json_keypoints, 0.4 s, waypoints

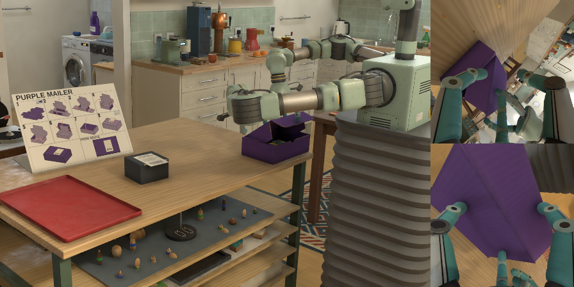R 499 -18 1046, -22 1 -98, -46 88 11, 134, tips 0 -75 146, 64 37 146, -65 37 146. L 566 133 1052, 38 -71 -59, 90 13 42, 60, tips 0 38 147, 33 -19 146, -32 -19 147. Base. Camera -670 1713 1587, 63 -71 -30, -74 -67 3
{"right": {"points": [525.3, -19.5, 1162.9, 534.3, -86.1, 1037.3, 463.8, 49.3, 1054.4], "thumb": [0.0, -75.0, 146.2], "index": [64.4, 37.2, 146.5], "middle": [-65.2, 37.3, 146.4]}, "left": {"points": [520.5, 218.4, 1123.1, 601.9, 138.4, 1068.6, 529.8, 127.8, 1035.4], "thumb": [0.0, 38.3, 146.7], "index": [33.2, -18.9, 146.4], "middle": [-32.3, -19.2, 146.6]}, "base": [0.0, 0.0, 0.000]}

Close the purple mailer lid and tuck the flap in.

{"right": {"points": [525.6, -19.8, 1161.8, 534.0, -85.8, 1036.2, 464.0, 48.2, 1053.3], "thumb": [0.0, -74.5, 146.3], "index": [64.0, 36.9, 146.0], "middle": [-64.6, 37.3, 147.1]}, "left": {"points": [619.7, 180.4, 1097.8, 684.3, 105.0, 1019.2, 608.3, 111.9, 991.8], "thumb": [0.0, 38.5, 146.8], "index": [33.4, -18.7, 146.4], "middle": [-32.8, -19.2, 146.6]}}
